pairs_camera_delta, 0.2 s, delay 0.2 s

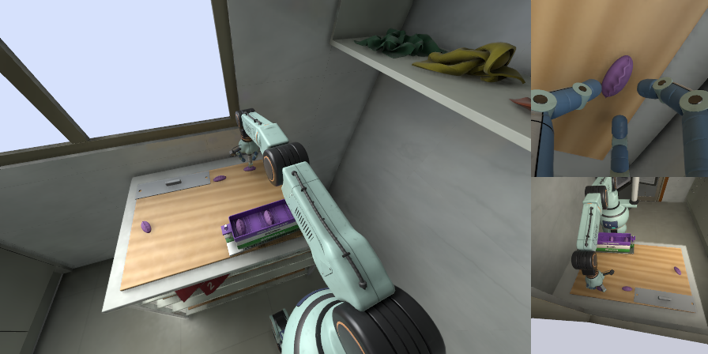R -83 -82 941, -2 62 79, -21 -77 60, 42, tips 0 -29 147, 25 14 147, -25 15 146. Base. Camera 1552, 0 -65 -76

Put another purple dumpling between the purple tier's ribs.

position x=-1 y=+1 z=+3 rotation rx=+0.5 ry=+0.2 rz=+0.1 grip=-1 thumb thumb_x=+0 thumb_y=+0 thumb_z=+0 index index_x=+0 index_y=+0 index_z=+0 middle middle_x=+0 middle_y=+0 middle_z=+0 | base forward=+0 left=+0 turn_left=+0.0
